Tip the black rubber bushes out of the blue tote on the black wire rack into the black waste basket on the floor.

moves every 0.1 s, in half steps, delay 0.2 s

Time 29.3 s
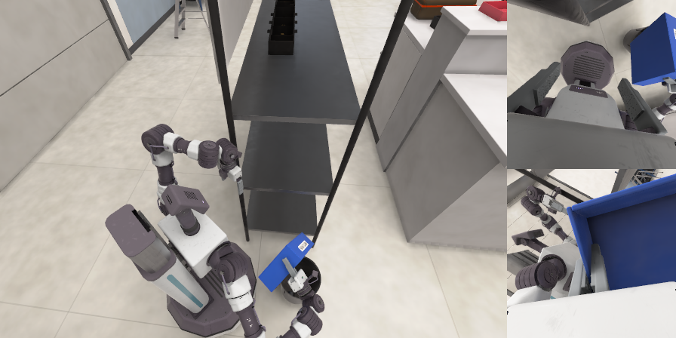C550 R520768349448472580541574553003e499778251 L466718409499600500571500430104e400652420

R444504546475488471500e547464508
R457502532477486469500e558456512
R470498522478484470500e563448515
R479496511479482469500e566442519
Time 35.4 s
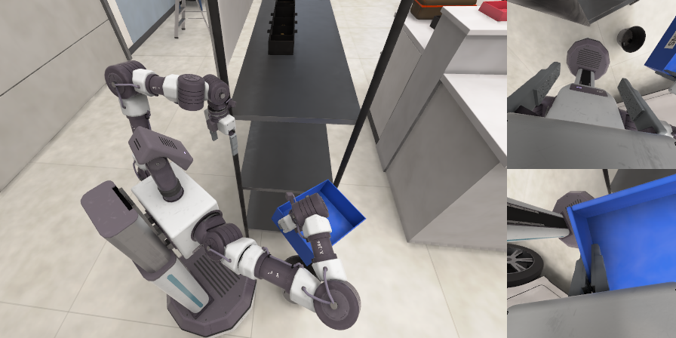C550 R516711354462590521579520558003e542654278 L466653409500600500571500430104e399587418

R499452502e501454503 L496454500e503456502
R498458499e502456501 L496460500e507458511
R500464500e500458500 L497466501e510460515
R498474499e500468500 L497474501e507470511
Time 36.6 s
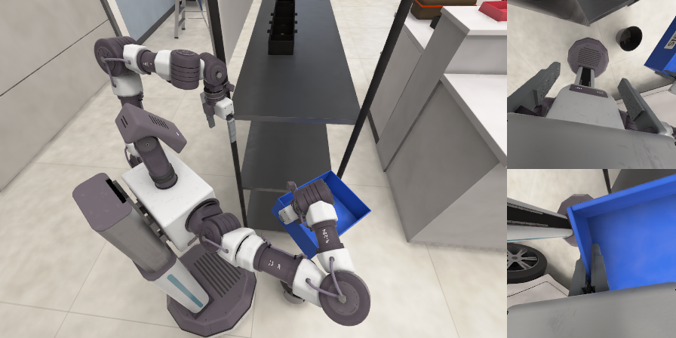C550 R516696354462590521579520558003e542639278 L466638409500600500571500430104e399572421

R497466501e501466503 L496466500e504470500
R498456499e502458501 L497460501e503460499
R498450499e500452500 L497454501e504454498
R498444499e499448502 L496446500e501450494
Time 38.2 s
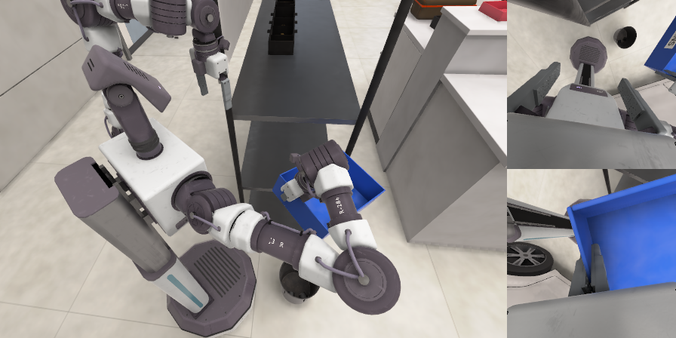C550 R516662354462590521579520558003e542605278 L466604409500600500571500430104e399539418

R497452501e501452503 L496454500e503456499
R497454501e501454503 L496456500e503456502
R497452501e501452503 L497454501e504454500
R497448501e500450500 L497450501e504452498
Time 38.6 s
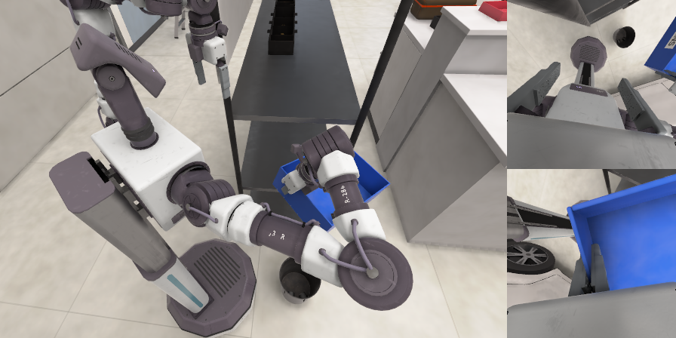C550 R516652354462590521579520558003e542596278 L466593409500600500571500430104e399529418

R497448501e499450502 L496450500e504454498
R498450499e501452503 L496452500e504454498
R498450499e501452503 L496452500e503454499
R497452501e502452501 L496454500e505454503
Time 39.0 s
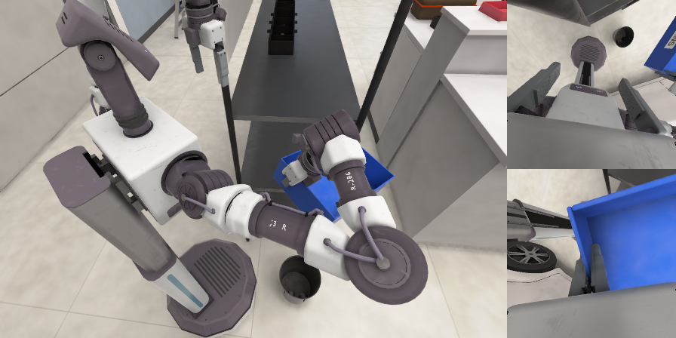C550 R516642354462590521579520558003e542587278 L466584409500600500571500430104e399520418

R497450501e501450503 L496452500e504454500
R497450501e501450503 L496452500e504454498
R498450499e499452502 L496452500e504454498
R497454498e500454500 L496456500e505456503
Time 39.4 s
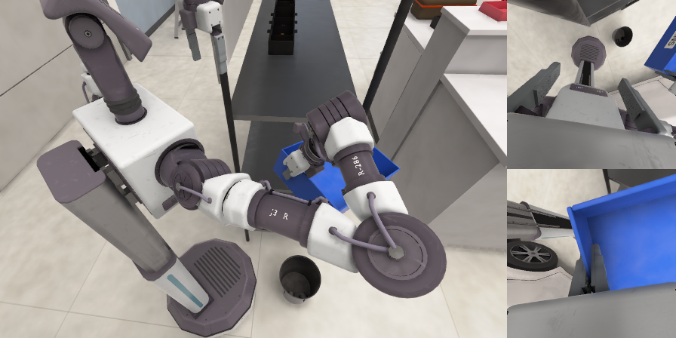C550 R516633354462590521579520558003e542577278 L466575409500600500571500430104e399511418

R497452501e502454501 L496454500e505456503
R497450501e501452503 L496452500e504454500
R497452501e501452503 L495454501e507454504
R497458501e500454500 L495462501e508456514
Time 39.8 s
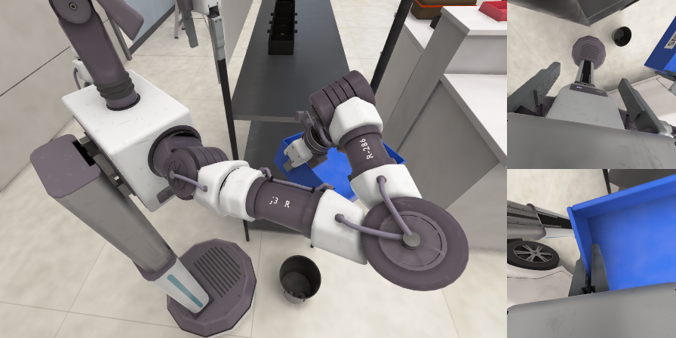C550 R516624354462590521579520558003e542568278 L466565409500600500571500430104e399502419

R497468501e502462501 L496470500e508464514
R497476501e502474501 L496478500e506476506
R497486498e500488500 L496488500e504488500
L496494500
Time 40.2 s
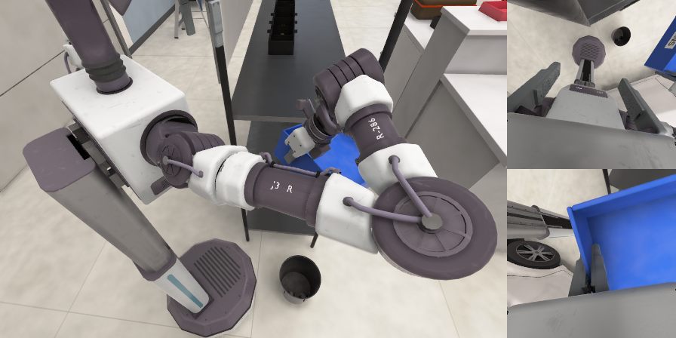C550 R516617354462590521579520558003e542559278 L466558409500600500571500430104e399493421

hold
hold
hold
hold
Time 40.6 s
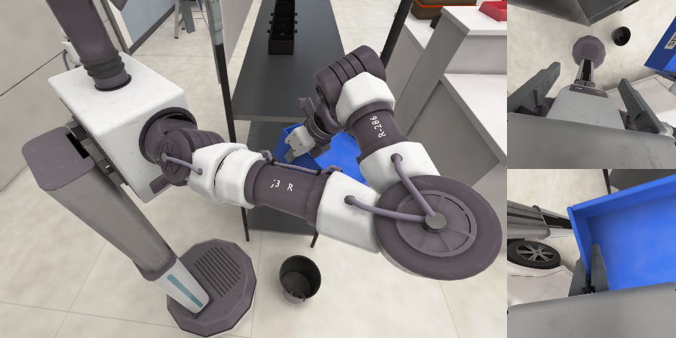C550 R516616354462590522579520558003e542558278 L466557409500600500571500430104e399491421

R480484514501492494500
R462470528501484491500
R442454549500472488500
R432446566500466488500e510406588
R435446580503462488500e504404605
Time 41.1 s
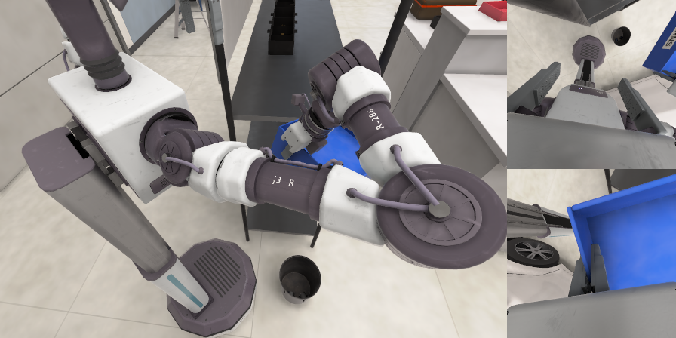C550 R513614356463591520576518562003e542554281 L466557409499600500571500430104e399491421

R447450587506462487500e497412613
R469460593506460487500e493424620
R488472600506462487500e488438624
R511486605507464488500e484454622
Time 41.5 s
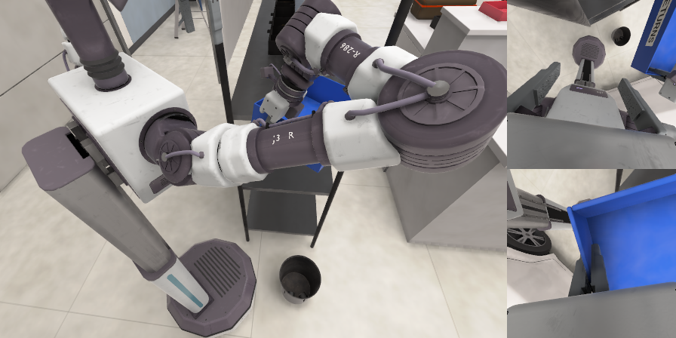C550 R503605369465593511562514577003e543536302 L466557409500600500571500430104e399491421

R528498608507466488500e483468616
R545510607507470488500e483480609
R557522603506476490500e483492602
R568528595508480491500e486502592
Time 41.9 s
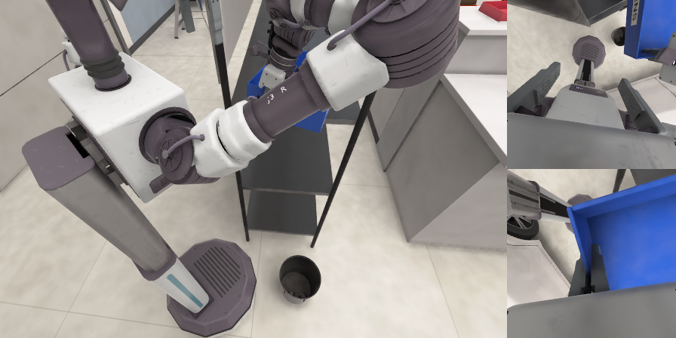C550 R501601388469595505540508591003e541526326 L466557409500600500571500430104e400491420

R574532590507482492500e485510587
R578536583507486492500e486516585
R581540578507488492500e483522586
R585542575507490492500e481528585
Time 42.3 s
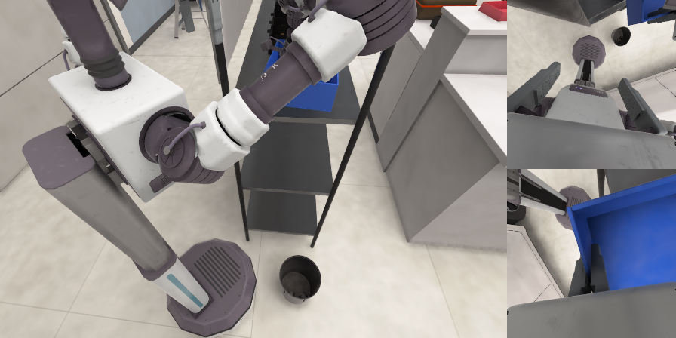C550 R514607411472596502521504598003e537526346 L466557409500600500571500430104e399491420

R586544571506492494500e479536588
R581544563506494494500e483548586
R574544555
R560542544506498494500
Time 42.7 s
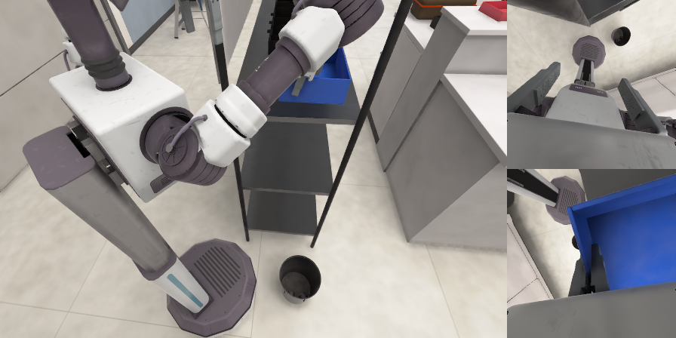C550 R530615426473596501513502599003e533531364 L466557409500600500571500430104e399491420

R548540532
R532536520
R523532512
R512524507
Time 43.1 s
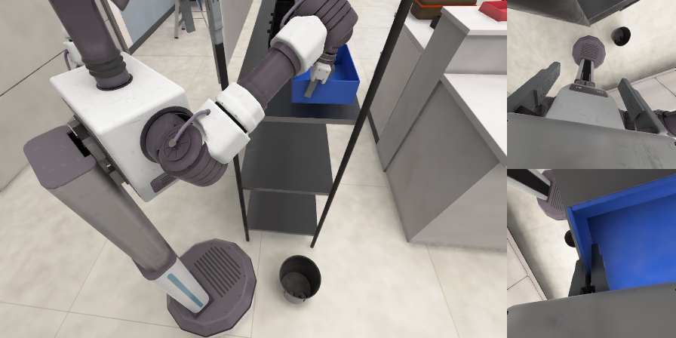C550 R541623435475597502511501599003e530540377 L466557410500600500571500430104e399491420

R508518502
R502510501
R500504500
R498500499503500499500
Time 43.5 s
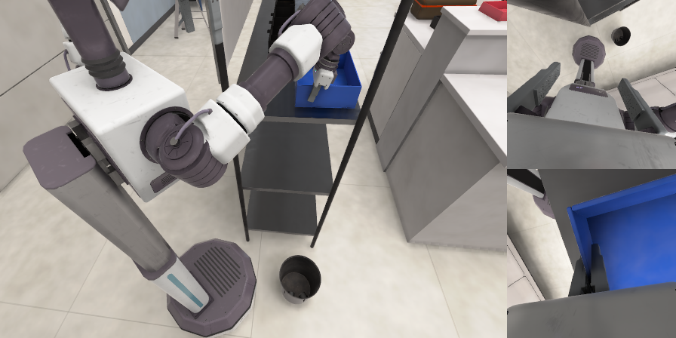C550 R546631438475597502511501599003e529546380 L466557409500600500571500430104e399491420

hold
R498498499
hold
hold
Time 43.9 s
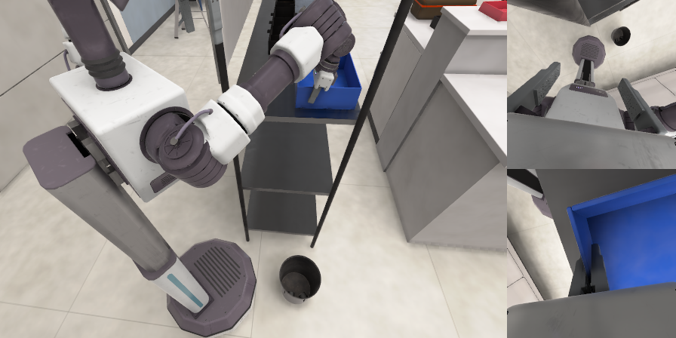C550 R546632438475597503511500599003e530546380 L466557409500600500571500430104e399491420

hold
R498498499500500500520
hold
hold
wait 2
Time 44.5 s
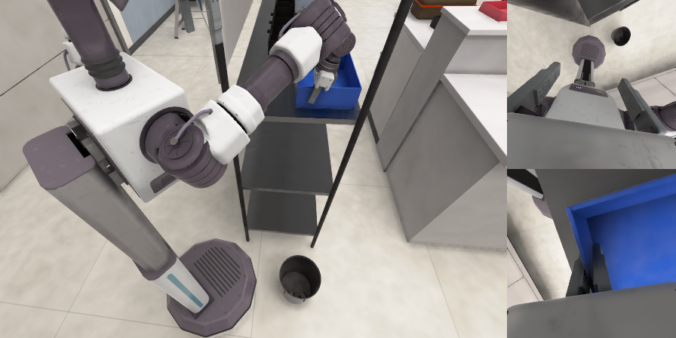C550 R546631438474597503511500599012e530547381 L466557409500600500571500430104e399491420

hold
R498496496500500500518
R495478497503500499500
R494454499505500499500
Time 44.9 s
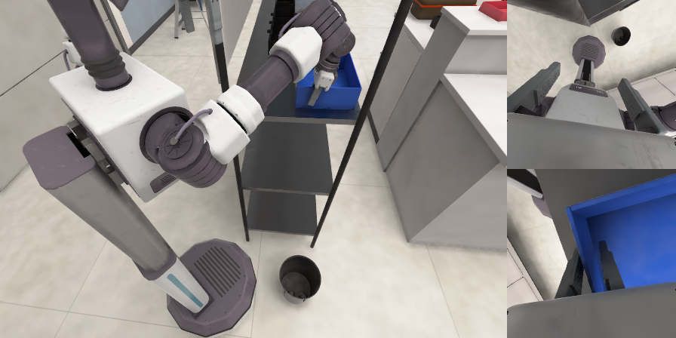C550 R546632438475597503511500599026e530547380 L466557409500600500571500430104e399491420

R492426498508500498500
R491408495508500498540
R489402487509500501540
R485410475509500501540
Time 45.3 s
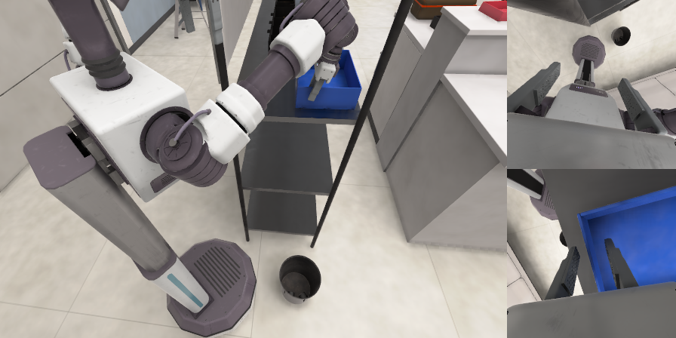C550 R545621438476597507511496599045e530542377 L466557409500600500571500430104e399491420

R477430449506502501540
R473450430503502502539
R471472421502502504500
R474490428
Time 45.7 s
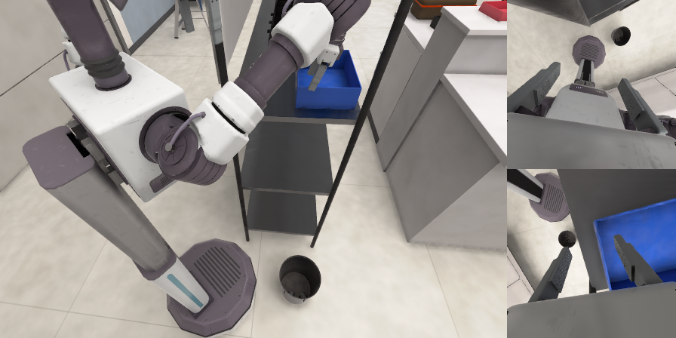C550 R542605432476596512512491599079e530530367 L466557409500600500571500430104e399491420

R479504445501502503500
R484506465
R490506482
hold
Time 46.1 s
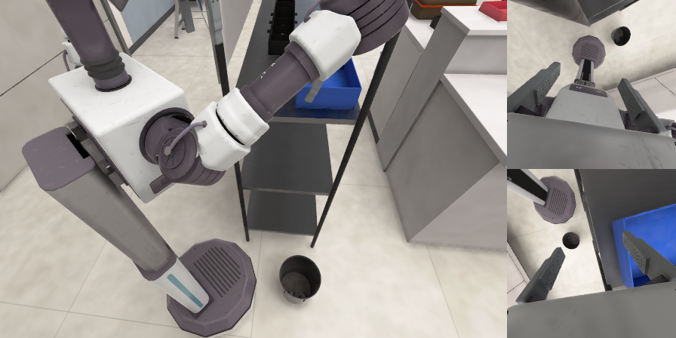C550 R539603419474596514513489599104e537527350 L466557409500600500571500430104e399491420

hold
hold
R494498499
hold
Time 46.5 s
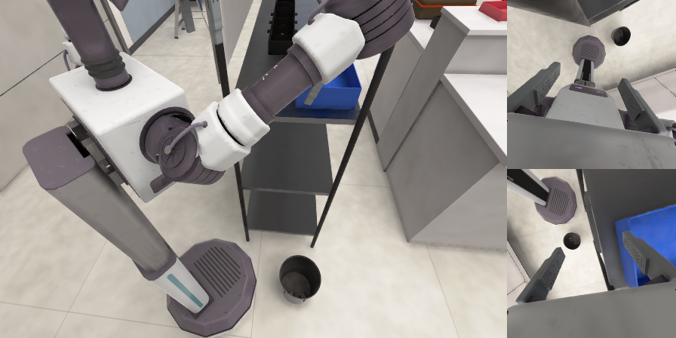C550 R538604418474596513513490599104e538528347 L466557409500600500571500430104e399491420

hold
hold
hold
hold
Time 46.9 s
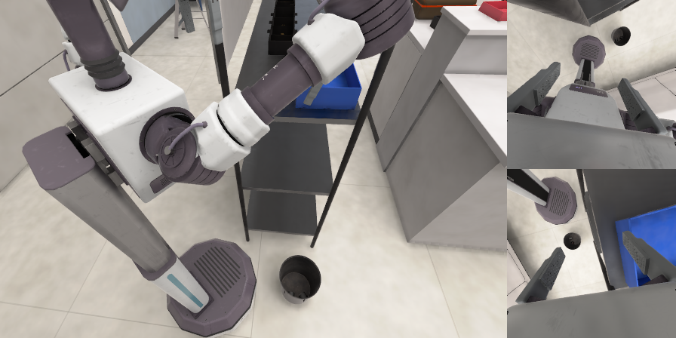C550 R538604418474596513513490599104e538528347 L466557409500600500571500430104e399491420

hold
hold
R497498498
hold
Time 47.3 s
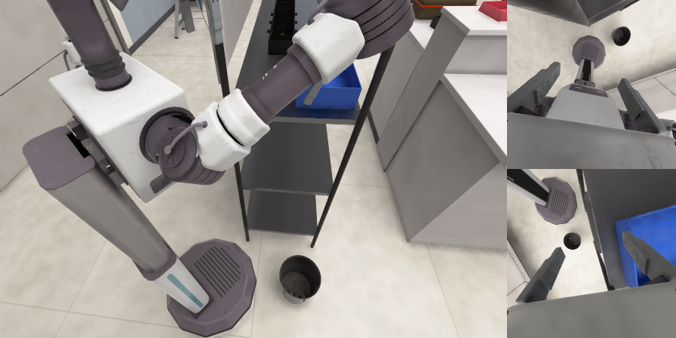C550 R538604418474596513513490599104e538528347 L466557409500600500571500430104e399491420

hold
hold
hold
hold
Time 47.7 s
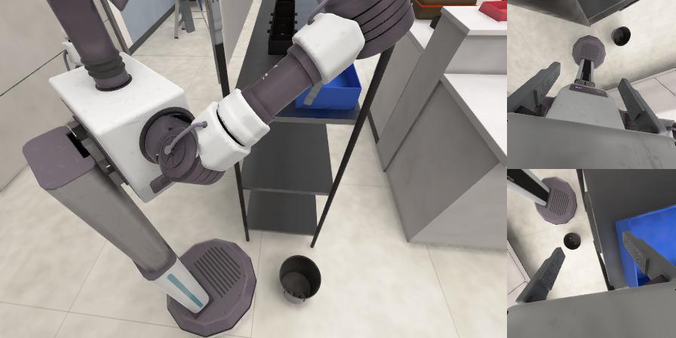C550 R538604418474596513513490599104e538528347 L466557409500600500571500430104e399491420

done
